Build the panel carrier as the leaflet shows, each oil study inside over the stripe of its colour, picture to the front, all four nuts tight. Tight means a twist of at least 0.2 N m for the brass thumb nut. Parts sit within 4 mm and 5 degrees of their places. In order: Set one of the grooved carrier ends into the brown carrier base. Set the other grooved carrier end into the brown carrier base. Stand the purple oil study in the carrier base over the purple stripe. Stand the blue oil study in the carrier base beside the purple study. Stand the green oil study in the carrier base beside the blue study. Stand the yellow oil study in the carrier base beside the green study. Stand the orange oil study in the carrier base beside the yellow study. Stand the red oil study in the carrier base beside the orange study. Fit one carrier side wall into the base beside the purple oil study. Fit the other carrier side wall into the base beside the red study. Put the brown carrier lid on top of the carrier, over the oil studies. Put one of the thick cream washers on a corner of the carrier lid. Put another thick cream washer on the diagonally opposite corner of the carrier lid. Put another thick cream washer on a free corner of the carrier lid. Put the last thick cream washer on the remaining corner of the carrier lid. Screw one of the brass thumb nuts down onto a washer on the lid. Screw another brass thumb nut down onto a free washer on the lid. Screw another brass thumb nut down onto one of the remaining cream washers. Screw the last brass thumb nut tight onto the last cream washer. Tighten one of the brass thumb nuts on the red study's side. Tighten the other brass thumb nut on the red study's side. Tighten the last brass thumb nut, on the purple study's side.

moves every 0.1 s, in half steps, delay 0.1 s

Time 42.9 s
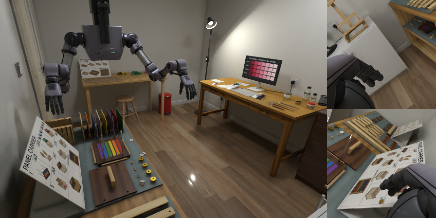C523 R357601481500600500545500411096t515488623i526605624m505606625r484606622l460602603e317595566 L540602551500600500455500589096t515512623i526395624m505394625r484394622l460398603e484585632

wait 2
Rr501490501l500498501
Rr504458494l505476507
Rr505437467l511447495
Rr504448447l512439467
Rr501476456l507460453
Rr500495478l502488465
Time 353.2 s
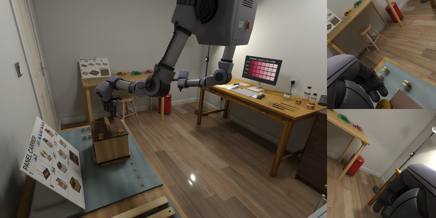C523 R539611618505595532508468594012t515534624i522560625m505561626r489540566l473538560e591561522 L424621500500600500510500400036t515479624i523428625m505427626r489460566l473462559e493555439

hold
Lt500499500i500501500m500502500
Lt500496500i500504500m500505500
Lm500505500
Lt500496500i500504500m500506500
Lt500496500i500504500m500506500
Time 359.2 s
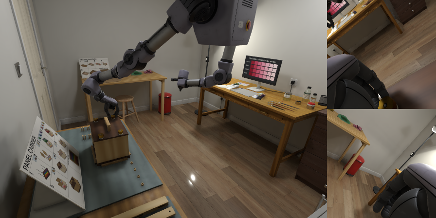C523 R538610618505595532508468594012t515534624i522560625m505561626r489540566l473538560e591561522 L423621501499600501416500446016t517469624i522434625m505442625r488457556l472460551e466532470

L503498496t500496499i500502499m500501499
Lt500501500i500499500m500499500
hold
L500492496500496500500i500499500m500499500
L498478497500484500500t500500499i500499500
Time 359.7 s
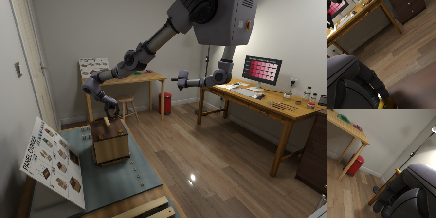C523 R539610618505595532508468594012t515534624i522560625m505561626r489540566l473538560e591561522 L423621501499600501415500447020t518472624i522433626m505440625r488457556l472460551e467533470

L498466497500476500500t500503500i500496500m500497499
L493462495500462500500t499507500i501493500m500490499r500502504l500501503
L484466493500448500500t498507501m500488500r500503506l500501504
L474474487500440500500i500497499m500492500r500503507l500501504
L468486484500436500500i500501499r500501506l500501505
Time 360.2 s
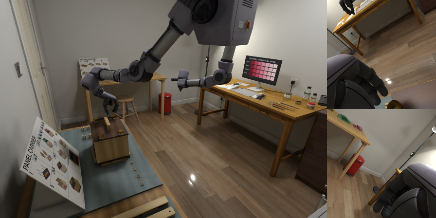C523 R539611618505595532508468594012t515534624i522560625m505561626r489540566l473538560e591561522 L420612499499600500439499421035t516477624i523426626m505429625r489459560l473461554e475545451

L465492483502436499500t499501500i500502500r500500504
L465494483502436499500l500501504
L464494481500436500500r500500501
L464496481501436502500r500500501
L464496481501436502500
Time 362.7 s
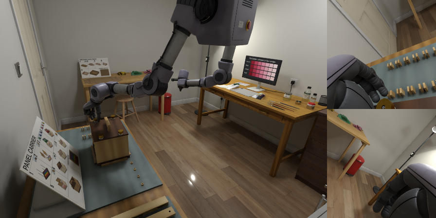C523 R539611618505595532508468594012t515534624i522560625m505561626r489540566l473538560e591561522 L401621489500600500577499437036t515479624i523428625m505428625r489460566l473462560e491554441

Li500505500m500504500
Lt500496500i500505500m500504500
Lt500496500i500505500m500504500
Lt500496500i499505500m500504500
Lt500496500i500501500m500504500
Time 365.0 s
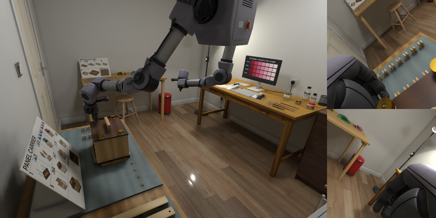C523 R539611618505595532508468594012t515534624i522560625m505561626r489540566l473538560e591562522 L401621489500600500540500409016t519468624i522435626m505439624r488458556l472461551e481549439

L504500503500510500500
L501500502500498500500
Lt496468485
L503500501500500500500
hold
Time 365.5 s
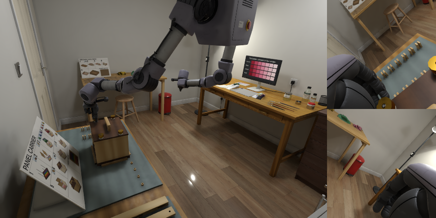C523 R539611618505595532508468594012t515534624i522560625m505561626r489540566l473538560e591561522 L401621489499600500538500407016t519468624i522435626m505439624r488457556l472460550e480549440

hold
Lt498474490i499518494m500510496
L501498502t498490497i500507498m500504498
Lt500501500i500499500m500499500
L501494502t500499500i500501500m500500499
L503474501t499500500i500501500m500500499
L504452500i500500499m500501500
L514434497t500502499i500497500m500498500
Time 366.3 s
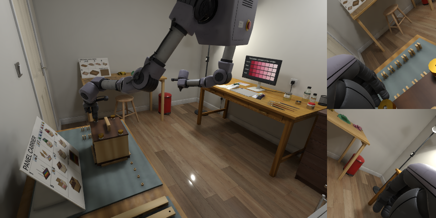C523 R539611618505595532508468594012t515534624i522560625m505561626r489540566l473538560e591561522 L401619489499600500537500407020t519470624i522435626m505437624r488457556l472460550e481549438

L526422497t499506500i501494500m500493501r500502505l500501504
L535424497t498510500i501492500m500490501r500501505l500501505
L536428498t497511501i501491500m500488501r500501505l500501505
L530440500t498512500i501490499m500488500r500501505l500501504
L520460498t499512500i501490500m500488500r500501505l500501504
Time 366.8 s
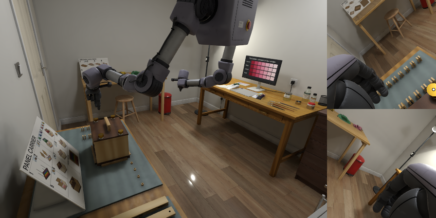C523 R539611618505595532508468594012t515534624i522560625m505561626r489540566l473538560e591561522 L408599489499600500537500407036t517478624i523426626m505428625r488459561l473461555e486549425

L509480500t499509500i501492500l500501503
Ll500501502
hold
L500500500
hold
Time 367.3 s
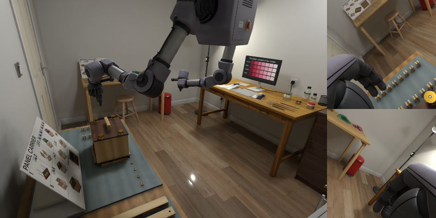C523 R539611618505595532508468594012t515534624i522560625m505561626r489540566l473538560e591561522 L411593489499600500537500407060t515491624i524416626m505416625r489460566l473462559e486549422

hold
hold
hold
hold
hold
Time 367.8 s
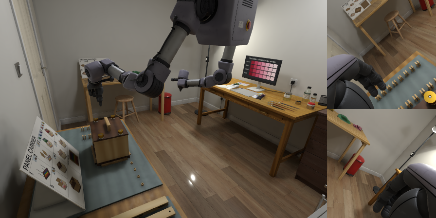C523 R539611618505595532508468594012t515534624i522560625m505561626r489540566l473538560e591561522 L411593489499600500537500407060t515491624i524416626m505416625r489460566l473462559e486549422

hold
hold
hold
hold
hold
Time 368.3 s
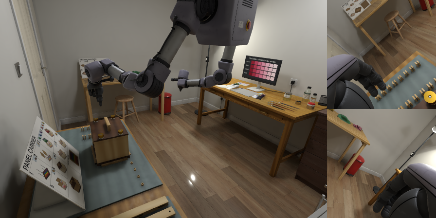C523 R539611618505595532508468594012t515534624i522560625m505561626r489540566l473538560e591561522 L411593489499600500537500407060t515491624i524416626m505416625r489460566l473462559e486549422

done
